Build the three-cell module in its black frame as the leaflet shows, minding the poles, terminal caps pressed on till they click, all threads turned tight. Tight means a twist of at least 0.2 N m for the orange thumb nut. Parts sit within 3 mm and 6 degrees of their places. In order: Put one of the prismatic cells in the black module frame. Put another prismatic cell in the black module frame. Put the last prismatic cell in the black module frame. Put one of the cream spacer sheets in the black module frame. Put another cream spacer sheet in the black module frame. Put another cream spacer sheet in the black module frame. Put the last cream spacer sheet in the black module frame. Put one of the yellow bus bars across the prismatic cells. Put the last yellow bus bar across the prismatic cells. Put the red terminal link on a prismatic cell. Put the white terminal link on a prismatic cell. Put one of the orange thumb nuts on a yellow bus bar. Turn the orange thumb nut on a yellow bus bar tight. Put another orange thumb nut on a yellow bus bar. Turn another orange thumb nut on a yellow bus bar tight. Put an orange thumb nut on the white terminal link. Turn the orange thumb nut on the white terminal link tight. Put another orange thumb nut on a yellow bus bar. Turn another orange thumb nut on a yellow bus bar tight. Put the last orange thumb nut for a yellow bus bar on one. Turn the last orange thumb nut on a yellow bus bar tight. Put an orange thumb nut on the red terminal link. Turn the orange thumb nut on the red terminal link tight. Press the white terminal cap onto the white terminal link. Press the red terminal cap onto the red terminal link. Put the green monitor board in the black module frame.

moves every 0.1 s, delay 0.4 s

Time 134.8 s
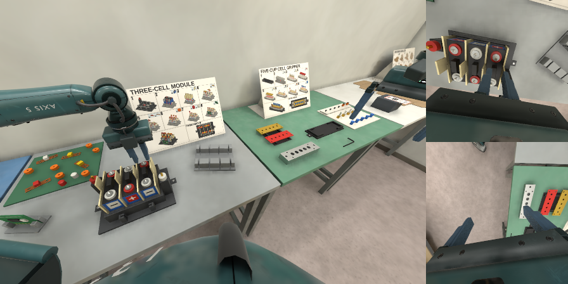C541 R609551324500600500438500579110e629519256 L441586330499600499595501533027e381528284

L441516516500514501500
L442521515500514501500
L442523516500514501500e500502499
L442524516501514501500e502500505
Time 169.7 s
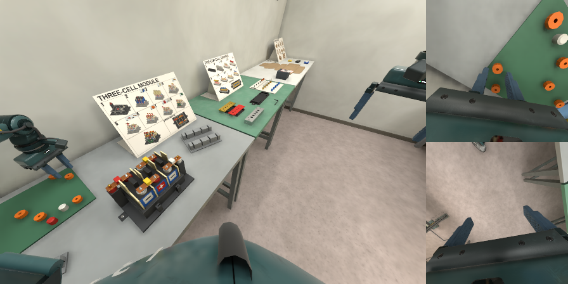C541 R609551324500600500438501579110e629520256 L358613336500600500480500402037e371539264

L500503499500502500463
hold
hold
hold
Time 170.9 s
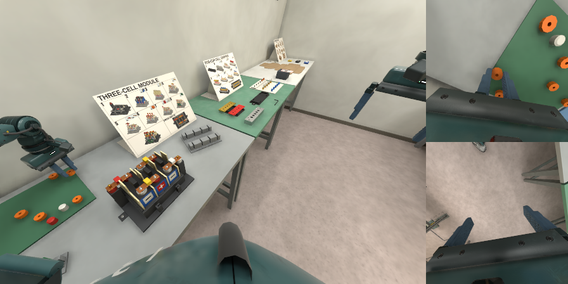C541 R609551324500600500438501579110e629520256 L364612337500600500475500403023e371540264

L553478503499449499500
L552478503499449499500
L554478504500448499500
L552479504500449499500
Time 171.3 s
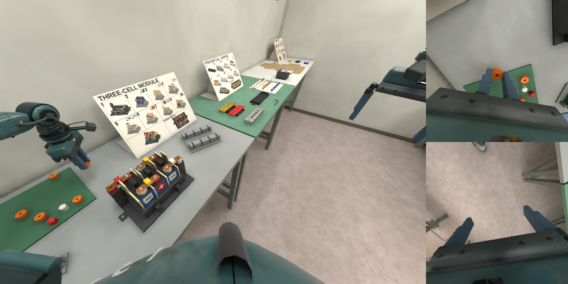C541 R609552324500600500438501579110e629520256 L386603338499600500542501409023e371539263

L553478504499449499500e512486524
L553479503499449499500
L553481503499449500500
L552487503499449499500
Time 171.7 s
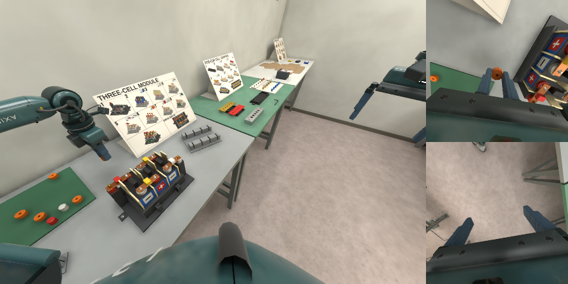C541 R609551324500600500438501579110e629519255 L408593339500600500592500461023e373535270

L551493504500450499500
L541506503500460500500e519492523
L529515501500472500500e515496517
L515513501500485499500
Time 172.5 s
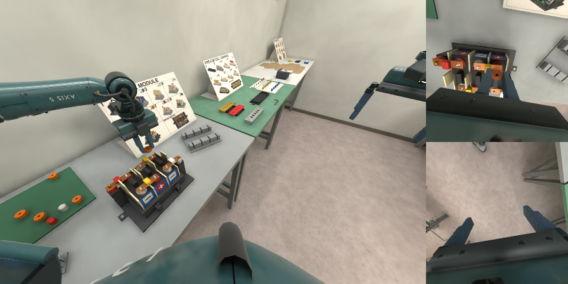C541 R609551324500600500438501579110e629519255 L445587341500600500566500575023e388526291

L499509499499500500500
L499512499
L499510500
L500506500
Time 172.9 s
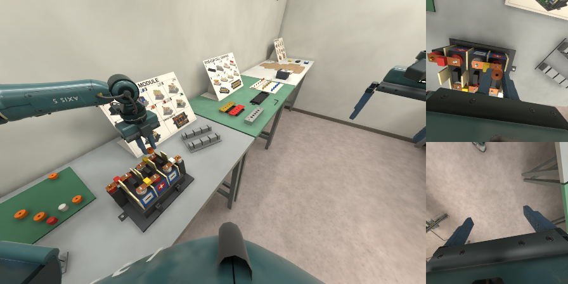C541 R609551324500600500438501579110e629519255 L446588341500600500564500577023e388526292

hold
hold
L500502500500524500500
L500502500501548500500
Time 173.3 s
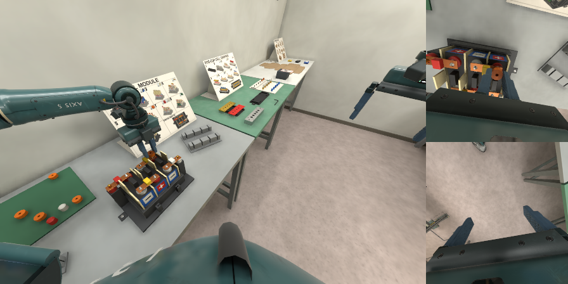C541 R609551324500600500438501579110e629519255 L445592341500600499564500577024e388528292

L500501500501559500500
L500501500501560499500e500500500
L500501500501561499500
L500501500501561499500
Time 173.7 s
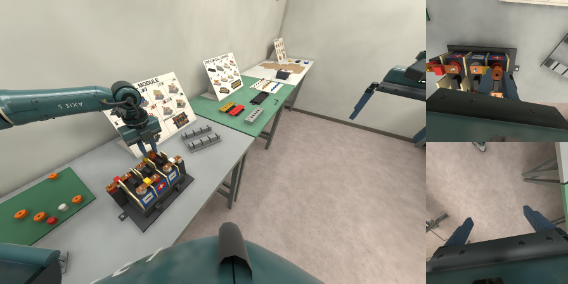C541 R609551324500600500438501579110e629519255 L446592341500600499579500561023e388528293

L500501500501560499500
L500501500501560500500
L500501500501559500500e500500500
L500501500501559499500
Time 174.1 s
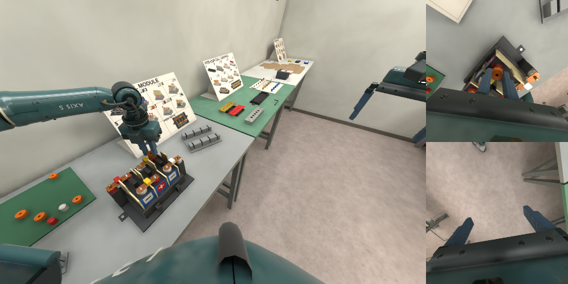C541 R609551324500600500438501579110e629519255 L446592341500600499598500479023e388529293

L500501500501560499500
L500501499501560500500
L500501499501560500500e500501500
L500501499501560500500
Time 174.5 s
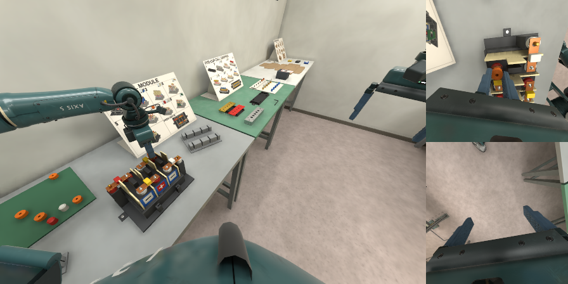C541 R609551324500600500438501579110e629519255 L446593341500600499548500412023e388530293

L500501499501560500500
L500501500500559500500
L500501500500560500500e500500500
L500501500501555499500
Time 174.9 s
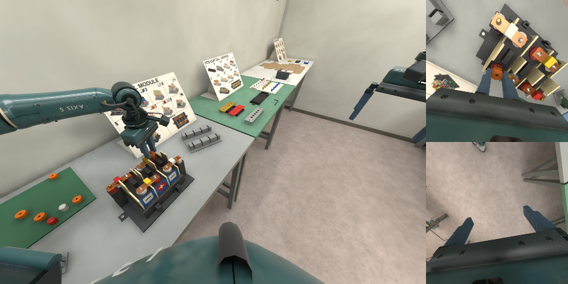C541 R609552324500600500438501579110e629519255 L446593341500600500463500407023e388531292

L500501499501536499500
L500501499500514499510
L500501500500503500508
hold
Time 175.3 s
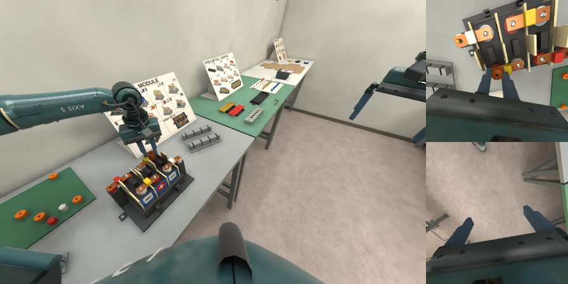C541 R609551324500600500438501579110e629519255 L446592341499600499405499467023e388531293

hold
hold
hold
L500500500499476499500
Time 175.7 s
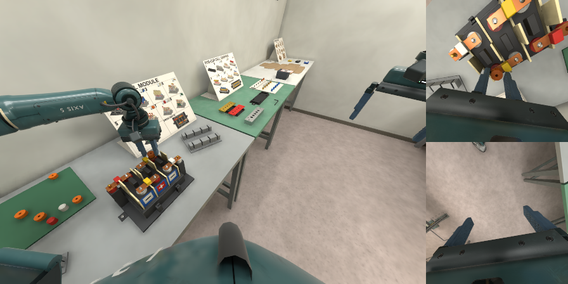C541 R609551324500600500438501579110e629519255 L446593341500600500401500489031e388532292

L500500500499452500500e499498499
L500500500499441500500
L500499500500440500500
L500500500500440500500e500496499
L500500500499440500500
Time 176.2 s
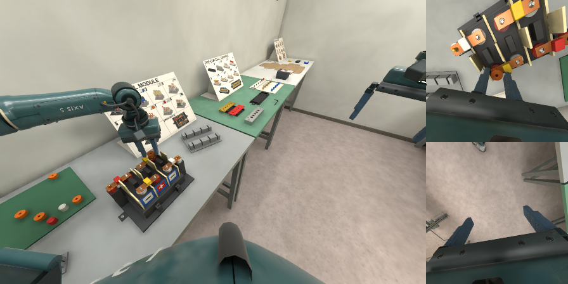C541 R609551324500600500438501579110e629519255 L446593341500600499406500467031e388532292

L501500500499440500500
L500500501499441500500
L500500501499440500500
L500499500499441500500e501495500
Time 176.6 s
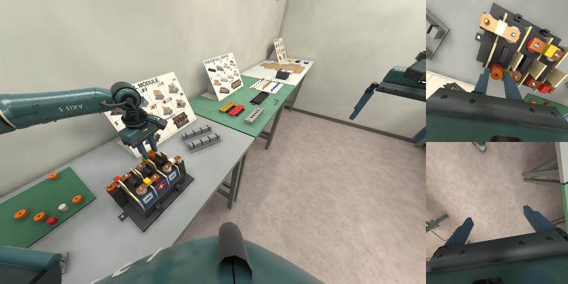C541 R609551324500600500438501579110e629519255 L446592341500600500464500407031e388531292

L500499500500442501500
L500500500500441501500
L500501500499440500500
L500500500499441500500
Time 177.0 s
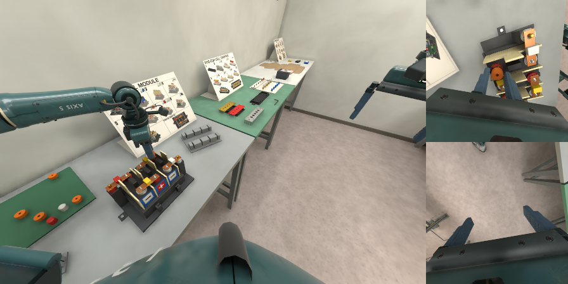C541 R609551324500600500438501579110e629519255 L446592341501600499548499412031e388530292

L500500500499440500500e500497500
L500500500500441500500
L500500500500441500500
L500500500499440500500e501497500
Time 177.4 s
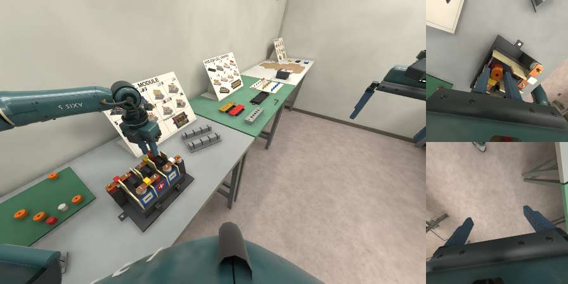C541 R609551324500600500438501579110e629519255 L446592341500600499598499479031e388529292

L500500500499440500500
L500499500499444500500
L500500500499465500500
L500500500499486500486
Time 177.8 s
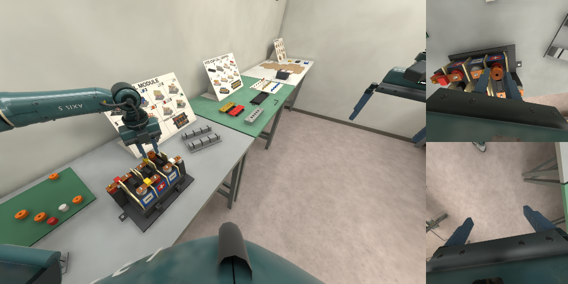C541 R609552324500600500438501579110e629519255 L446593341501600500580500560031e388529292

hold
hold
hold
L500500500500505500500
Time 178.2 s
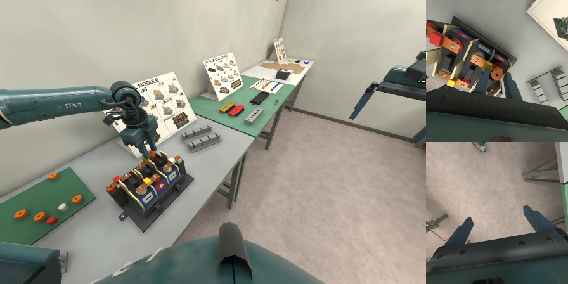C541 R609551324500600500438501579110e629519255 L446592341501600499528500596031e388528292

L500500500501525500500
L500500500501547500490e500500500
L500500500501559500500
L500500500501561500500
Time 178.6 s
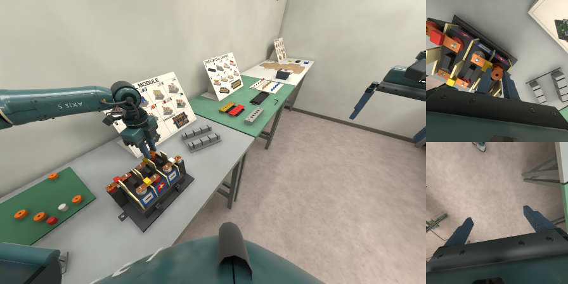C541 R609551324500600500438501579110e629519255 L446592341501600499528501596025e388528292

L500500500501561499500e499501499
L500500500501562499500
L500500500501562499500
L500500500501562499500
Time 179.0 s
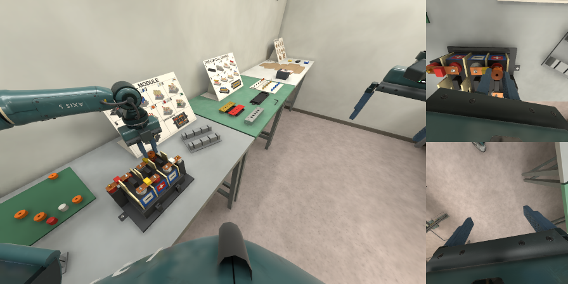C541 R609551324500600500438501579110e629519255 L446592341500600499582501558025e388528292

L500500500501562499500e499501499
L500500500501562499500
L500500500500562499500
L500500500500561499500
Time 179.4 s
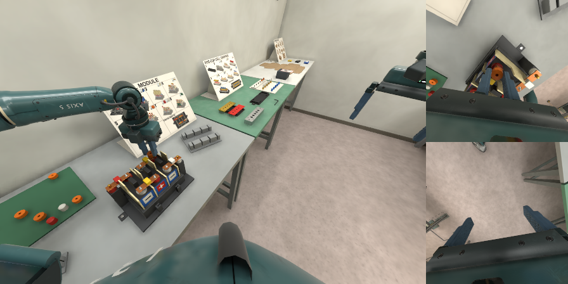C541 R609551324500600500438501579110e629519255 L446592341499600499596500473025e388529293

L500500500500562500500e500499500
L500500500501561500500
L500500500501562500500
L500500500501561500500
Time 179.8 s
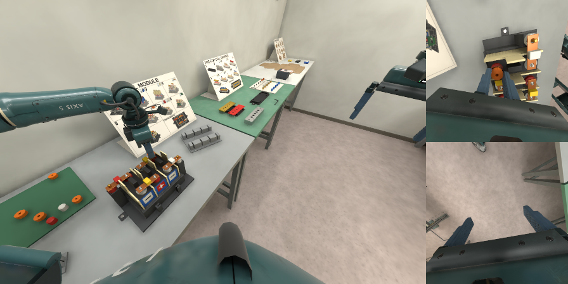C541 R609551324500600500438501579110e629519255 L446592341500600500539500408025e388530292

L500500500501562500500e500500500
L500500501501562499500
L500500501501561499500
L500500500501558499500
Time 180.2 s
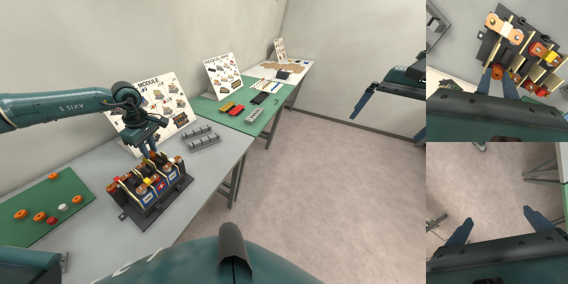C541 R609551324500600500438501579110e629519255 L446592341500600499453499412025e388530292

L500500500501537499500
L500500501500515499510
L500500501500502499506
hold
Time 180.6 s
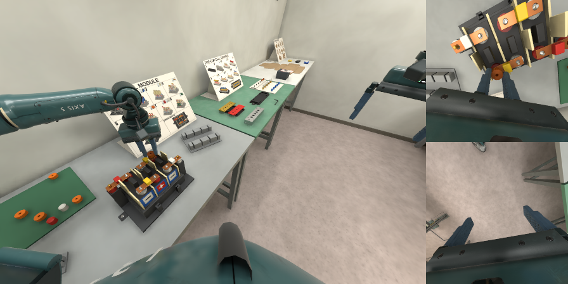C541 R609551324500600500438501579110e629519255 L446592341500600499402500481025e388531293

L500500499500500500500
hold
hold
hold
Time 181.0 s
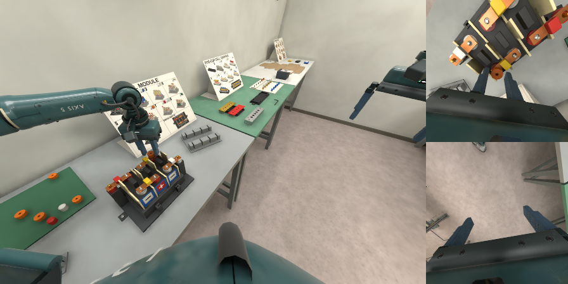C541 R609551324500600500438501579110e629519255 L446592341500600499400500503031e388532293

L500500500500475500500e501495500
L500500500500451500500
L500500500499440500500
L500500500499440500500
L500500500499439500500
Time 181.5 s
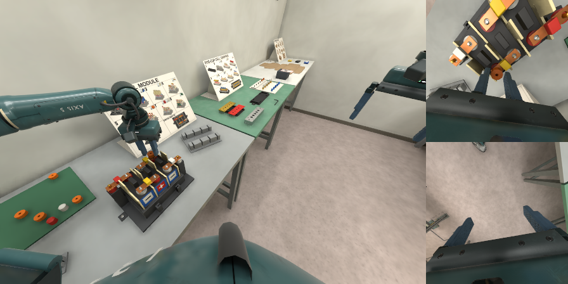C541 R609551324500600500438501579110e629519255 L446592341500600499400500504031e388532292

L500500500500440500500e500498500
L500500500499440500500
L500500500499439500500
L501500500499439500500e501496500
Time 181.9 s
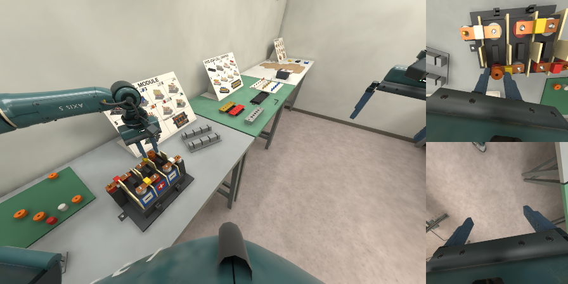C541 R609551324500600500438501579110e629519255 L446592341500600499426500432031e388531292

L500500500499439501500
L500499500500439501500
L500500500500440500500
L500500500500440500500
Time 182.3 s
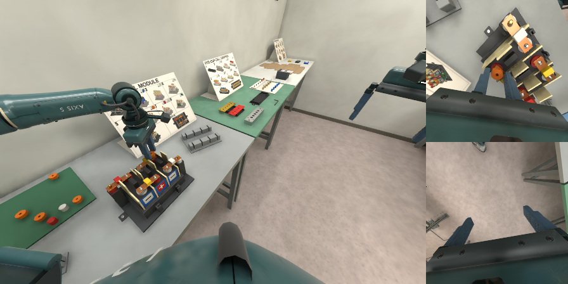C541 R609552324500600500438501579110e629519255 L446593341501600499505499400031e388531292

L500500500499440500500e500497500
L500500500499439500500
L500500500499440500500
L500501500499439500500e501496500
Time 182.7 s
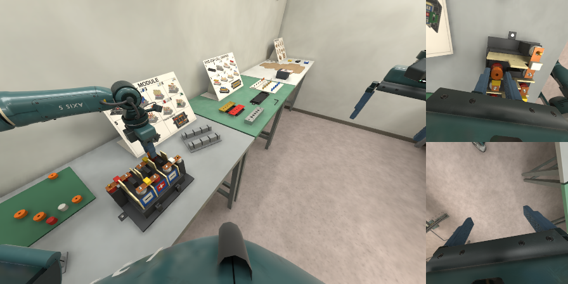C541 R609551324500600500438501579110e629519255 L446592341500600500580500440031e388529292

L500500500499440500500
L501500500499439501500
L500500500499444501500
L500500500500464500500
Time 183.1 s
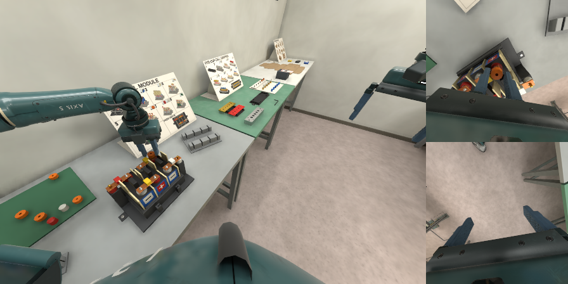C541 R609552324500600500438501579110e629519255 L446593341501600499597500524031e388530292

L500500500500485500486
hold
hold
hold
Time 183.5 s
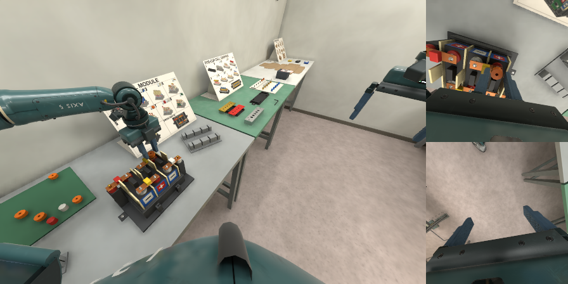C541 R609551324500600500438501579110e629519255 L446593341500600499546501589031e389528293

L500500500500505500500
L500500500500525500500
L500500500501547499490e500500500
L500500500501559499500
